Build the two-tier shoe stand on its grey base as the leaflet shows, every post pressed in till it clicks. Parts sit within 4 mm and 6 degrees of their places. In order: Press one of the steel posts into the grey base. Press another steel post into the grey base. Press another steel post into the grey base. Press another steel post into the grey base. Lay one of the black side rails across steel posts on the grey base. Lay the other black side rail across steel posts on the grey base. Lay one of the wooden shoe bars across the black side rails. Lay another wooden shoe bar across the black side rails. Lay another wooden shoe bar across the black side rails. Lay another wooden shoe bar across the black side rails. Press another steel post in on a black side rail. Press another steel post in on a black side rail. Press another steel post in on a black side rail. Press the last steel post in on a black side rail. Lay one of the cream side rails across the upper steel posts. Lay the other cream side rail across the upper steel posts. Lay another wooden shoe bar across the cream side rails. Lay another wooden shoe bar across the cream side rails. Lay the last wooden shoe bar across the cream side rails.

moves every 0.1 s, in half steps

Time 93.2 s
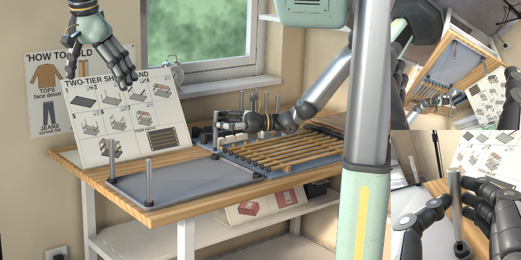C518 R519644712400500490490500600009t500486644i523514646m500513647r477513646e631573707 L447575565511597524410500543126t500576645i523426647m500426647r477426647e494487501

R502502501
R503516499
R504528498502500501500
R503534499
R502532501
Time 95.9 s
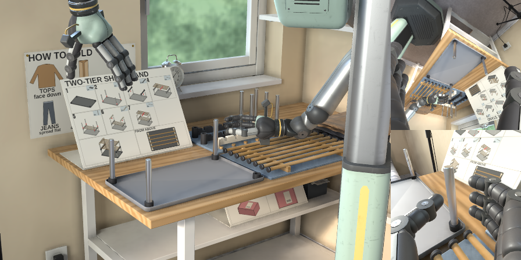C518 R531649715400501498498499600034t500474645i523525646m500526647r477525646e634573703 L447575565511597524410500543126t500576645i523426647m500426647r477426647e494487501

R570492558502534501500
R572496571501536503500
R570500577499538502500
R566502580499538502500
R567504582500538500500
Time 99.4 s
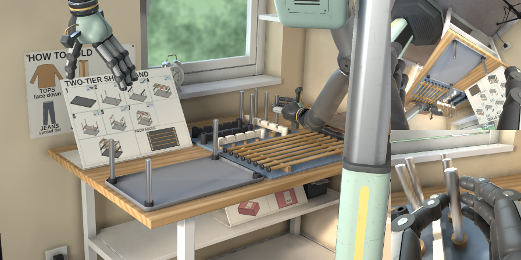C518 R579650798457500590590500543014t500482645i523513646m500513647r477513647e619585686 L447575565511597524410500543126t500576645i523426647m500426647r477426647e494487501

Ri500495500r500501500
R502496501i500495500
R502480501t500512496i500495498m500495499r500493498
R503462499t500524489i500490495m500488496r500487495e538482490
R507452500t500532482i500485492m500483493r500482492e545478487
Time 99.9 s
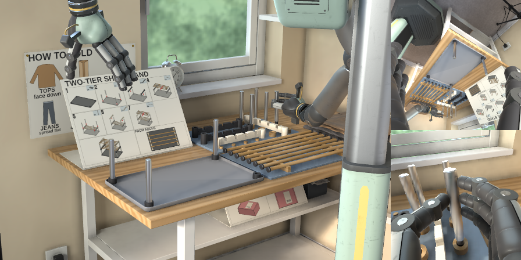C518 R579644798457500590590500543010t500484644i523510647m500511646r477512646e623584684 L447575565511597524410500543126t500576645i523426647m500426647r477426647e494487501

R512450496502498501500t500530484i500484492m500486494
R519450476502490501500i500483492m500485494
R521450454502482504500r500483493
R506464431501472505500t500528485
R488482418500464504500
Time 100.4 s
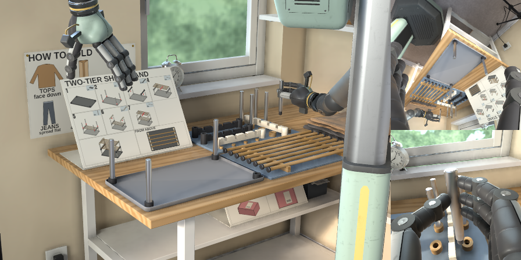C518 R581633786443499582582502557009t500485644i523510647m500511646r477512646e637575678 L447575565511597524410500543126t500576645i523426647m500426647r477426647e494487501

R478498412499462502500
R469508411499462502500
R465512414499462502500
R465514414499460502500e521478524
R465514414499460502500e518480532
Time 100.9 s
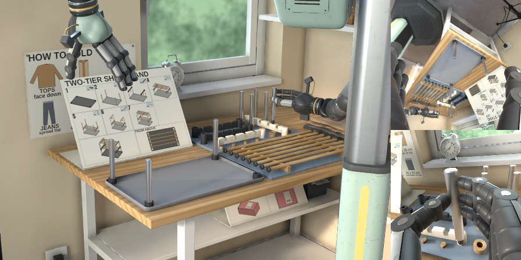C518 R572636761418499558558504582009t500485644i523510647m500511646r477512647e646567678 L447575565511597524410500543126t500576645i523426647m500426647r477426647e494487501

R467514412499460502500e515484533
R467510415499462502500e513486533
R470508414499462502500
R468506413499460502500
R470504414499460502500
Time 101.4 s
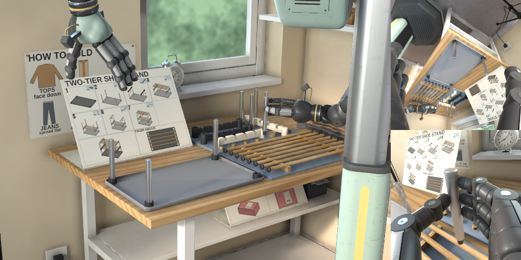C518 R562638737403498526526506596009t500485644i523510647m500511646r477512647e649563687 L447575565511597524410500543126t500576645i523426647m500426647r477426647e494487501

R472502415500460500500
R473500414500460500500
R474496412500460500500
R474494415500462500500
R477492414500462500500t500527486m500485493r500482492
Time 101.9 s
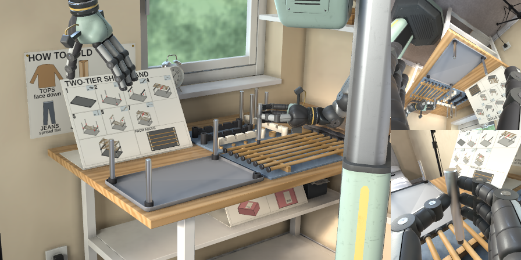C518 R554638712400498491491506599009t500485644i523510647m500511646r477512647e650559700 L447575565511597524410500543126t500576645i523426647m500426647r477426647e494487501

R476490411500460500500
R480490413503460499500
R481490411503460499500e468492572
R481496407503462499500e460500567
R485506405504462500500
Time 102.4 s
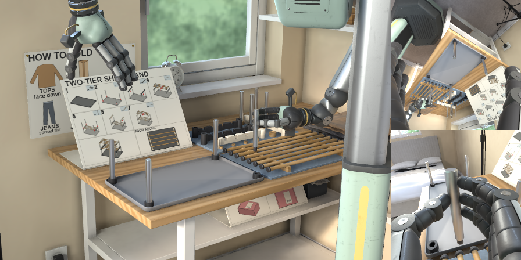C518 R549636687410499457457505590009t500484644i523510647m500511646r477512646e643556717 L447575565511597524410500543126t500576645i523426647m500426647r477426647e494487501

R491520406506466501500
R499532416506474501500
R505534438506484501500
R507528462504492500500
R506516483
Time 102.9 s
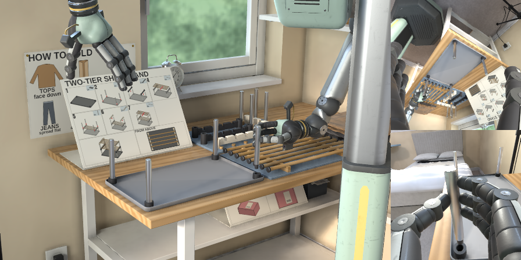C518 R549644670418501442442500582009t500484644i523510647m500511646r477512646e634563721 L447575565511597524410500543126t500576645i523426647m500426647r477426647e494487501

hold
hold
R501500503500498500500i500482491
hold
hold
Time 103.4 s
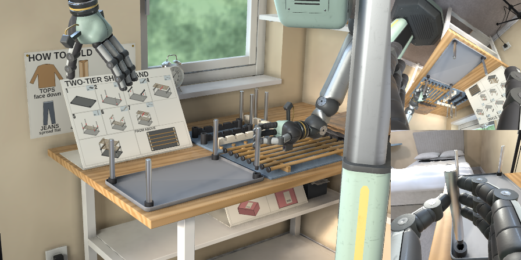C518 R549644670419501442442500581009t500484644i523510646m500511646r477512646e633563721 L447575565511597524410500543126t500576645i523426647m500426647r477426647e494487501

hold
R502504501498500499500
R502510504496500500500
R502520504496500500500
R502530501
R500534500
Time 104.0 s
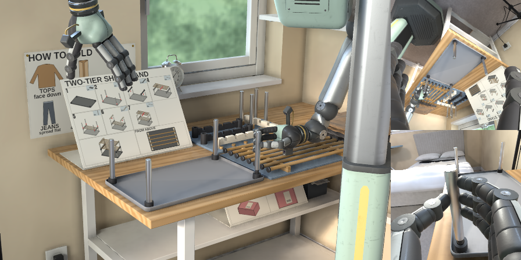C518 R549648670419500442442503581009t500484644i523510646m500511646r477512646e631567719 L447575565511597524410500543126t500576645i523426647m500426647r477426647e494487501

R502532501
R503524499
R504522500502500497500t500529484i500484493r500483493
R503514499
R499504497t500524487i500487494m500488495r500485493
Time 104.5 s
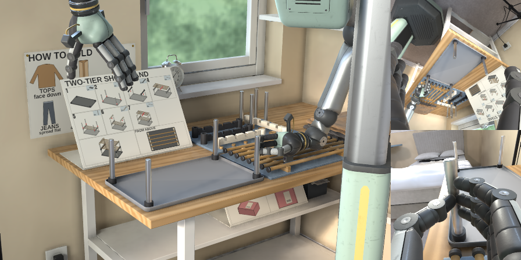C518 R550653671419500442442502581000t500491641i523507645m500508644r477508645e628570717 L447575565511597524410500543126t500576645i523426647m500426647r477426647e494487501

Rt500517491i500490495m500491496r500489495
R496504495501500498500t500514493i500492496m500493497r500491496
R496506495t500510496i500494498m500495499r500493498
R496508495t500506498i500496499m500497500r500495499
Rt500502500i500499500m500500501r500498500
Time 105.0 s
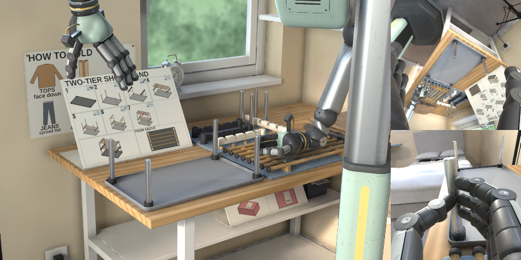C518 R550654671419500442442502581000t500491642i523507645m500507645r477508646e628570717 L447575565511597524410500543126t500576645i523426647m500426647r477426647e494487501

Rt500498501i500501500m500502501r500499500
R494504494r500501500
Rt500498501
hold
Rt500499501r500499500
hold
R496498495t500496502i500504501m500503501r500502501
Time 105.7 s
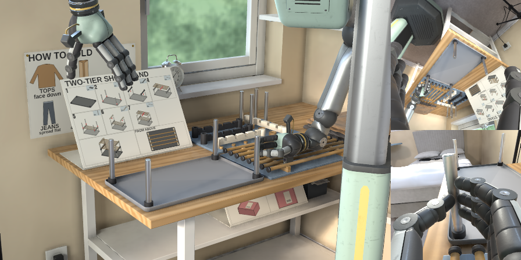C518 R550655671419501442442503581002t500490642i523508645m500509646r477509646e628570717 L447575565511597524410500543126t500576645i523426647m500426647r477426647e494487501

R496496495t500489503i500511502m500510501r500510501
Rt500485503i500515501m500514501r500514501
R496496495t500485502i500513500m500512500r500513500
Rt500487501i500508500
R506498501t500494500i500504500
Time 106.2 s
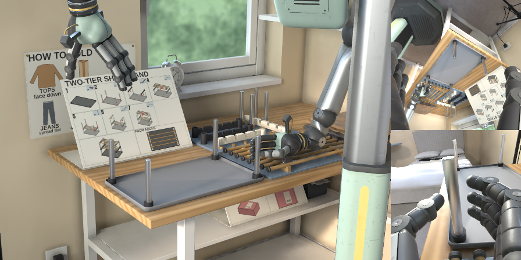C518 R549654670419501442442503581031t500474645i523523646m500523646r477523646e628570717 L447575565511597524409500543126t500576645i523426647m500426647r477426647e494487501

R519498511t500498500
R529494522502500501500t500501500
R525490529508496502500
R513486533516492505500
R503482546531482511500
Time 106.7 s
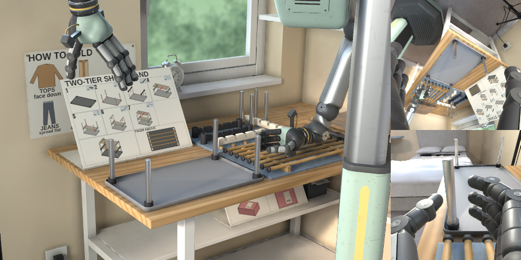C518 R554652677421504438438494578032t500474645i523524646m500524646r477524646e630566722 L447575565511597524410500543126t500576645i523426647m500426647r477426647e494487501

R497482559545474515500
R495488570549470520500
R499494572549466523500
R499498572549466523500
R495498574549466523500
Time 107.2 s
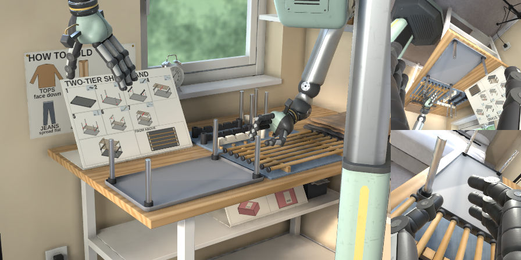C518 R553650696439523424425451545032t500474645i523524646m500524646r477524646e619553743 L447575565511597524410500543126t500576645i523426647m500426647r477426647e494487501

R491498574547464523500
R484496577547464523500
R482496576547464523500
R479496574546464525500
R476496574546462525500
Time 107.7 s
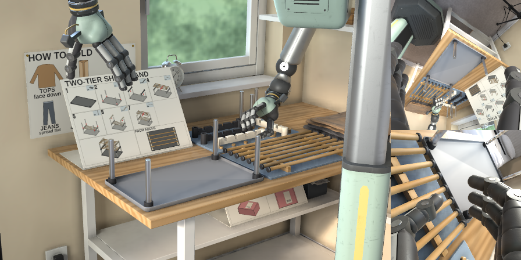C518 R549650716458546422433426493032t500474645i523524646m500524646r477524646e606541755 L447575565511597524410500543126t500576645i523426647m500426647r477426647e494487501

R476494572545460522500
R474494566543460521500
R472494562544458520500
R471494560544456517500
R470494557542454516500
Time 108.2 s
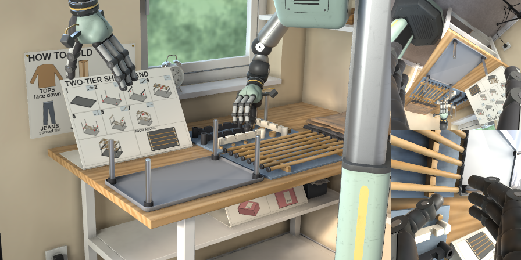C518 R542649735476570433460430441032t500474645i523524646m500524646r477524646e597532760 L447575565511597524410500543126t500576645i523426647m500426647r477426647e495487501

R469496551541452513500
R468496549542452511500
R468498546540452510500
R470500545541452509500
R470502545541450509500
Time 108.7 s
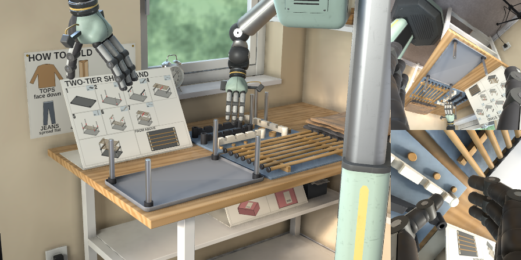C518 R534649749493590457500457410032t500474645i523524646m500524646r477524646e589530762 L447575565511597524410500543126t500576645i523426647m500426647r477426647e495487501

R471504544540450508500
R471508544538452507500
R473512545539450505500
R482520541536452506500
R490526536534456506500
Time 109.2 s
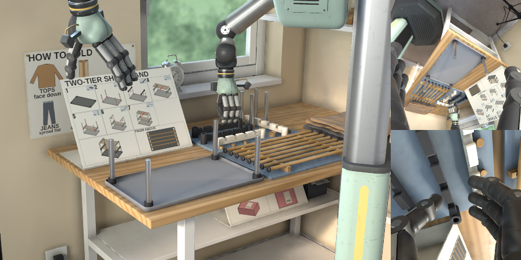C518 R527654762501599489544490411032t500474645i523524646m500524646r477524646e582532762 L447575565511597524410500543126t500576645i523426647m500426647r477426647e495487501

R499526525526466504500
R505522515517476503500
R508514507509488501500
hold
R500498500502500501500
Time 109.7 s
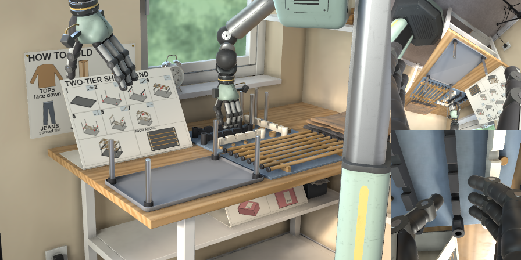C518 R528658765501600500557500418032t500474645i523524646m500524646r477524646e581534761 L447575565511597524410500543126t500576645i523426647m500426647r477426647e495487501

hold
R501502498t500502500i500499500m500499500r500499500
R501522498t500505500i500495500m500495500r500496500
R501542498501502503500
R500546500t500505500i500495500r500496500
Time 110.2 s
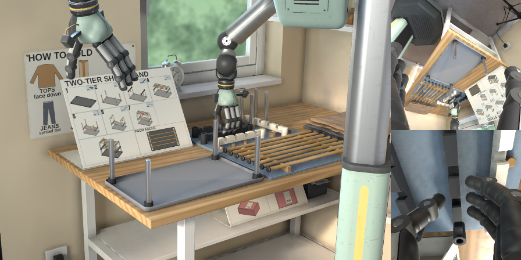C518 R528664765500600501557501418025t500478645i523520646m500520646r477521646e579537760 L447575565511597524410500543126t500576645i523426647m500426647r477426647e495487501

R502538501t500505500i500495500m500495500r500496500
R501520498t500505500i500495500r500496500
Rt500505500i500495500m500496500r500496500
R503498499500500500500t500505500i500495500m500495500r500496500
Rt500505500i500495500r500496500
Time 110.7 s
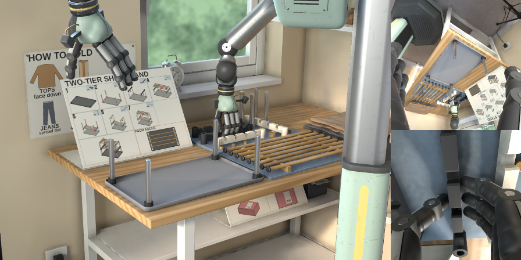C518 R527668765500600501557501418013t500484645i523514647m500514646r477516646e577540758 L447575565511597524410500543126t500576645i523426647m500426647r477426647e495487501

Rt500505500i500495500m500495500r500496500
Rt500499500i500500499m500499500r500496500
Rt500499500i500501500r500496501
Rt500507497i500496498m500496498r500498499
Rt500520491i500489496m500490496r500493496
Rt500530484i500483494m500485494r500487494
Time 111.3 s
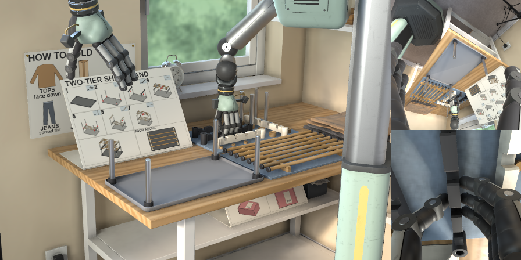C518 R527668765500600501557501418010t500485645i523512646m500513646r477513646e577540758 L447575565511597524410500543126t500576645i523426647m500426647r477426647e495487501

Rt500532482i500482493m500483493r500484493
R502498497t500530482
Ri500482492
hold
Rt500529483
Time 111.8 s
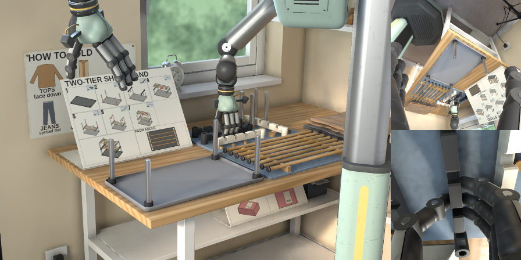C518 R527668765500600501557501418008t500487644i523512647m500513646r477513646e577540758 L447575565511597524410500543126t500576645i523426647m500426647r477426647e495487501

hold
R502488501
R503470499
R498454496500502500500
R491448488500506500500
R478438475498512499500
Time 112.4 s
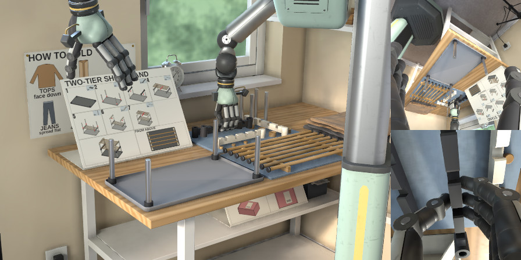C518 R526660764499600501555501416008t500487644i523512647m500513646r477513646e580535760 L447575565511597524410500543126t500576645i523426647m500426647r477426647e495487501

R469428458497516498500e490474508
R459422445497522498500
R456426434497524498500
R456438427497526498500
R454446421494526499500
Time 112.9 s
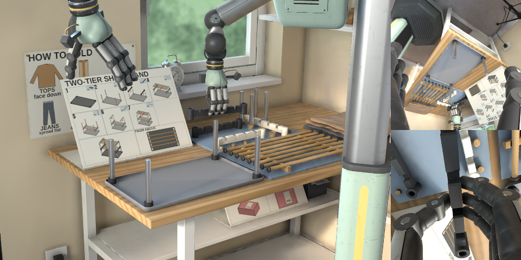C518 R516641749500600498537498407008t500487644i523512647m500513646r477513646e577531762 L447575565511597524410500543126t500576645i523426647m500426647r477426647e495487501

R453454416493526500500
R453464411493528500500
R455474408493528500500
R453480407493526500500
R453484404493528500500
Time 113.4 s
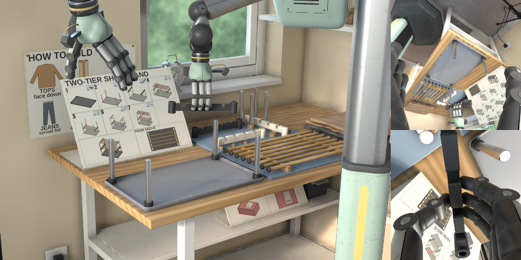C518 R502633725499600491513492401008t500487644i523512647m500513646r477513646e566536758 L447575565511597524410500543126t500576645i523426647m500426647r477426647e495487501

R453486407496528500500e437522474
R454488405497528501500t500528484i500481491m500482492r500483492e429512471
R452488406497530501500e425506466
R452490406497532501500e419500460
R452492406498532499500e413494455
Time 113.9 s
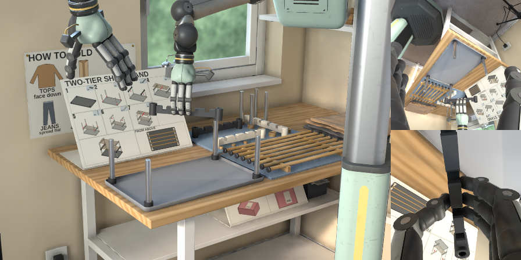C518 R488630699495599489485489402008t500487644i523512647m500512646r477513646e547539750 L447575565511597524410500543126t500576645i523426647m500426647r477426647e495487501

R452494406501532498500e411496446
R452494406501532498500e411498435
R452496406501534498500e411490428
R452498406502536497500e410482418
R451498407504536498500e417488408
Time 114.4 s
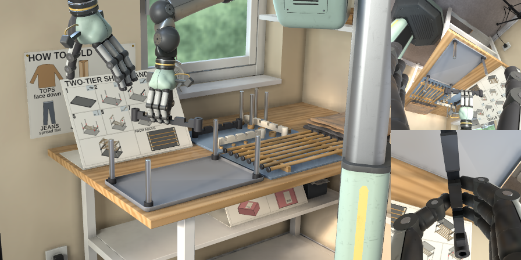C518 R474629674495600492455491411008t500487644i523512647m500512646r477513646e523536733 L447575565511597524410500543126t500576645i523426647m500426647r477426647e495487501

R449498406504536498500e423486400
R451502407505536496500e428488387
R449502406505536496500e433482375
R450502412505534496500e449488376
R452500417505532496500e464498373
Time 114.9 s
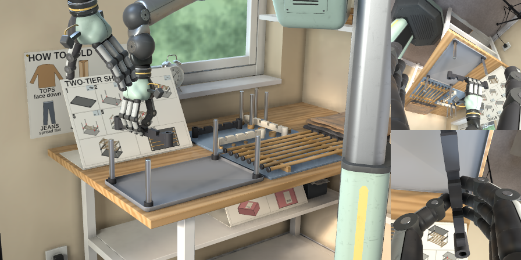C518 R459630649497600498428497431008t500487644i523512647m500512646r477513646e504532702 L447575564511597524410500543126t500576645i523426647m500426647r477426647e495487501

R462502431504528498500e478504386
R477502453502520497500
R488502477501510498500
hold
hold
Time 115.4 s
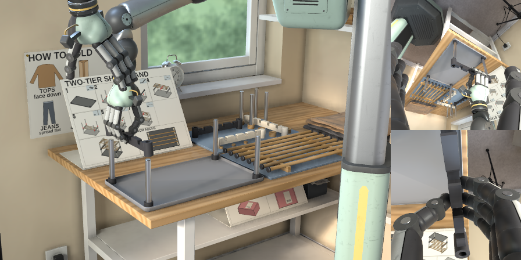C518 R452631637500600501418501443008t500487644i523512647m500512646r477513646e501533684 L447575564511597524410500543126t500576645i523426647m500426647r477426647e495487501

R503498502
hold
hold
R503502502496502502500
R504508505494504506500
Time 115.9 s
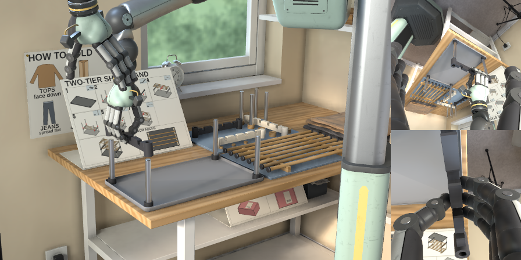C518 R452632637499600500418500443008t500487644i523512647m500512646r477513646e501533685 L447575564511597524410500543126t500576645i523426647m500426647r477426647e495487501

R505514508493504508500
R504516505494502506500i500480490
R503518502495500504500
R504520500
R503518499
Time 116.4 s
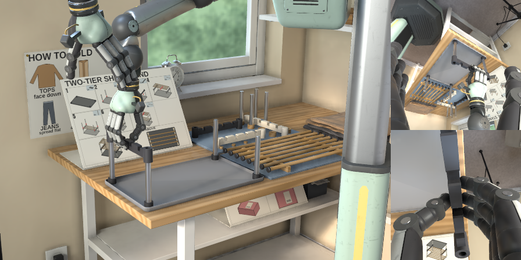C518 R452637638495600496417494445008t500487644i523512647m500512646r477513646e503537689 L447575565511597524410500543126t500576645i523426647m500426647r477426647e495487501

R503516499
hold
hold
hold
Rt500515494i500490496m500491497r500491497
Rt500499500i500499500m500499500r500499500
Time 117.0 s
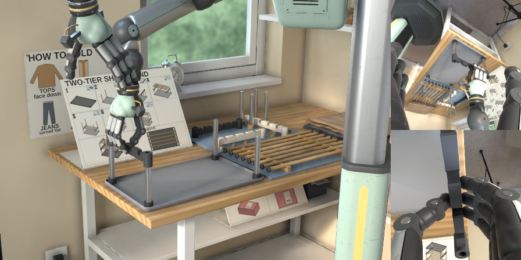C518 R452639638495600496417494445008t500487645i523512647m500513647r477513646e504538689 L447575565511597524410500543126t500576645i523426647m500426647r477426647e495487501

Ri500501500m500501500r500501500
hold
Rt500500499i500501499m500501499r500501499
R503494502i500501500m500501500r500501500
R505478503t500496500i500505500m500505500r500505500
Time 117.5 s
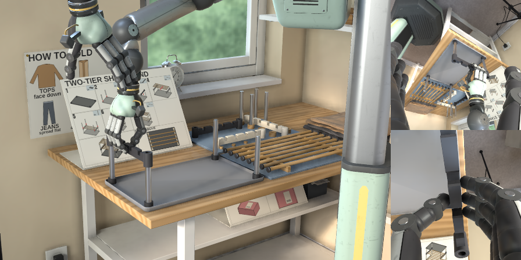C518 R452638638495600496417494445013t500484645i523514647m500515646r477515646e504538689 L447575564511597524409500543126t500576645i523426647m500426647r477426647e495487501

R505460508t500491500i500509500m500508500r500509500
R511454521500492500500t500489500i500510500m500509500r500509500
R518458539501484498500t500492500i500507500
R532478566501476498500t500496500
R540494592502470501500e519484589
